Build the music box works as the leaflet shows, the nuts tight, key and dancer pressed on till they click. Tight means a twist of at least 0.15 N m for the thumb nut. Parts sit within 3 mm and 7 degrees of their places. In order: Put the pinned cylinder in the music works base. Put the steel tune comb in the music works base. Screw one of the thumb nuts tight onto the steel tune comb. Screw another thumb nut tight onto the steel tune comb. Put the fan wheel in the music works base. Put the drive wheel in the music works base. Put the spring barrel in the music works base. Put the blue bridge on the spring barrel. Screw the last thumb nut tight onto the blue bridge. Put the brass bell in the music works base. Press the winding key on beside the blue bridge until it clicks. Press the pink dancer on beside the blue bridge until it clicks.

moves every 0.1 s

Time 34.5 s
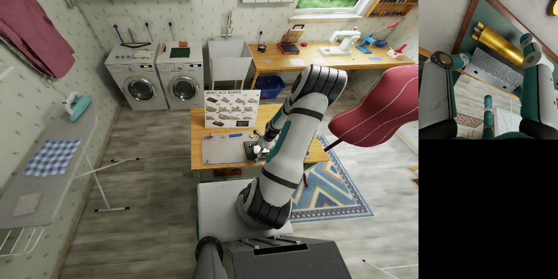C558 R593716362504600493595494470099t500440646i589471645m537553647r472538645l405469643e576561330

Rt500514499i502500499m493479498r500501500l500500499
R501502501t500522497i503499498m489473497r505493499l500500499
Rt500526495i502500499m487471495r508489497l502501501
Rt500526495i499500500l504501502
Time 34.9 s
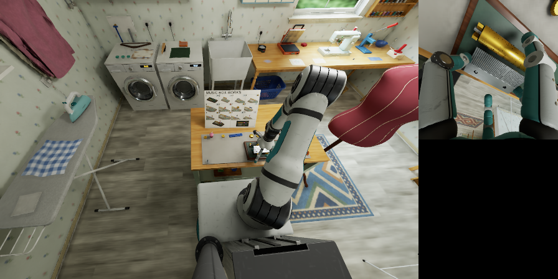C558 R593716362504600493595494470093t500441646i591470644m537553646r476532644l406470643e576561331

Rr504495499
Rt500520497m491475497r498502501l504501502
R502504500t500516498m493478498r495506502
R501507501t500512499i499500500m495481499r494509502l502501501
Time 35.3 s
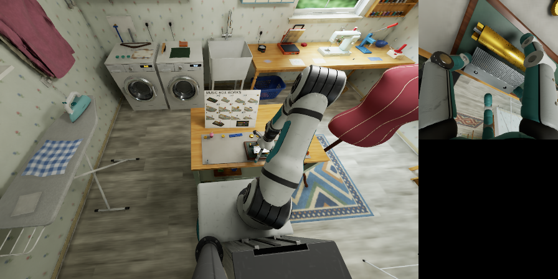C558 R593717362504600493595494470094t500441646i589471645m537553646r476533645l410471645e576562331

R501508501t500510499m495483499r494508502
R501508501t500512499m494481499r497504501
R501506501t500518498i502500500m490476497r502497499l499500499
R501505501t500515499i502500500m491482499
